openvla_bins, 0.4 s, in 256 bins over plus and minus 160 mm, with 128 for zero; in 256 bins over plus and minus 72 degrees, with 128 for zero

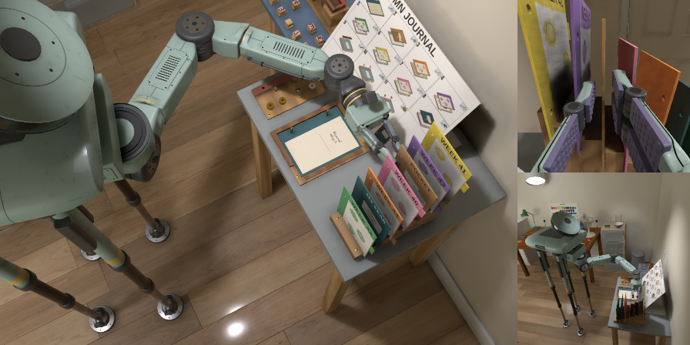R 302 -35 1307, 46 82 -35, -89 44 -14, 18. Base. Camera 2198, -3 -37 -93

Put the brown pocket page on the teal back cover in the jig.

128 128 128 128 128 128 2 128 128 128
